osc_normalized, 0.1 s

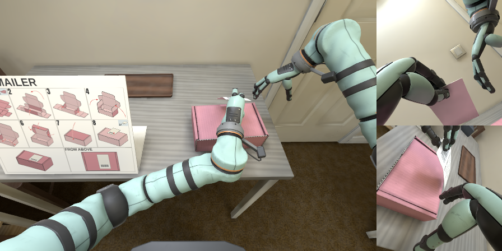R 573 -273 946, -4 -13 -99, 27 95 -14, 81, tips 13 -11 103, 18 89 104, 3 90 105. L 527 -148 980, 84 -27 -46, -49 -3 -87, 0, tips 13 -35 104, 17 -43 104, 4 -45 105. Base. Head 0 43. Camera 156 -2 1334, 61 0 -79, 0 -100 0

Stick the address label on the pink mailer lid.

[0.000, 0.000, 0.000, 0.000, 0.000, 0.000, -0.99, 0.000, 0.000, 0.000, 0.000, 0.000, 0.000, 0.000, 0.000, 0.000, 0.000, -0.016, -0.017, -0.006, 0.003, -0.002, 1.00, 0.000, 0.000, 0.000, 0.000, 0.000, 0.000, 0.000, 0.000, 0.000, 0.000, 0.000, 0.000, 0.000, 0.000]
